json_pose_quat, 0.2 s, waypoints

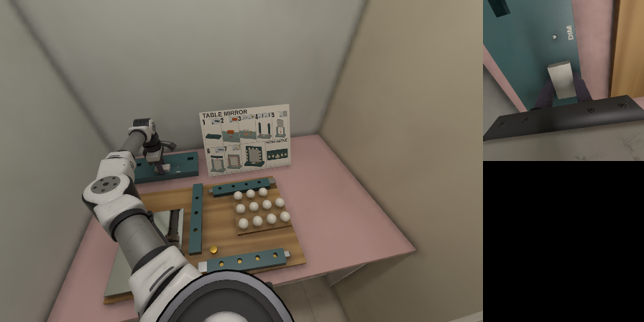R 886 231 54, -1 0 -100, -100 1 1, 35. Base. Head -12 44. Camera 250 -16 661, 70 -14 -70, -20 -98 0
{"arm": {"position": [0.886, 0.231, 0.054], "rotation": [0.001, 0.702, -0.712, -0.004], "gripper": 0.035}, "base": [0.000, 0.000, 0.000], "head": [-0.204, 0.776]}

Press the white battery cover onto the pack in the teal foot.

{"arm": {"position": [0.887, 0.230, 0.054], "rotation": [0.000, 0.702, -0.712, -0.009], "gripper": 0.051}}
